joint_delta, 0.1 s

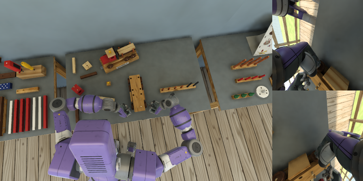R joints 71 62 -52 102 104 -83 163, 442 -189 48, 26 83 -50, -67 -22 -71, 0, tips 21 44 80, 18 46 124, 6 44 74, -10 40 66. L joints 97 37 -90 120 80 -51 -108, 399 -50 48, 55 -56 -62, 83 27 50, 0, tips 21 -44 80, 17 -47 124, 6 -44 75, -10 -40 67. Torso joints 427. Base. Camera 253 -126 1181, 24 4 -97, 15 -99 0

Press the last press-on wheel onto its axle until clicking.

R493499500519498514519500t501500501i499502501m500500500 L501479501480507497489500t500500500i500499501m500500500r500500500
